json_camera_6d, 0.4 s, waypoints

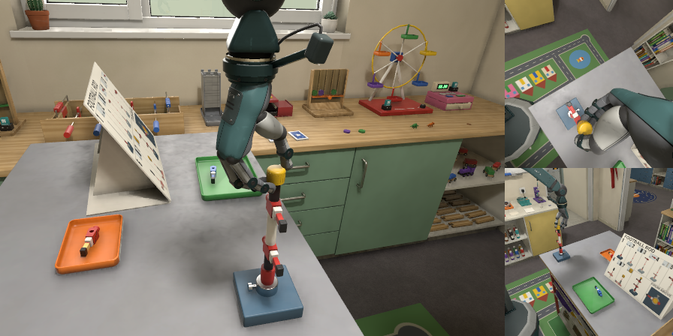R 30 8 476, 50 58 64, -72 69 -6, 24, tips 15 25 124, 24 64 126, 6 64 125. Base. Camera 1282, 4 -88 -47
{"arm": {"position": [0.030, 0.008, 0.476], "rotation": [0.479, 0.428, -0.766, -0.720, 0.691, -0.064], "gripper": 0.024, "thumb": [0.015, 0.025, 0.124], "index": [0.024, 0.064, 0.126], "middle": [0.006, 0.064, 0.125]}, "base": [0.000, 0.000, 0.000]}

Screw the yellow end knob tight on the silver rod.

{"arm": {"position": [0.031, 0.007, 0.479], "rotation": [-0.432, 0.411, -0.803, -0.741, 0.346, 0.576], "gripper": 0.009, "thumb": [0.017, 0.038, 0.121], "index": [0.022, 0.055, 0.123], "middle": [0.006, 0.059, 0.123]}, "base": [0.000, 0.000, -0.001]}
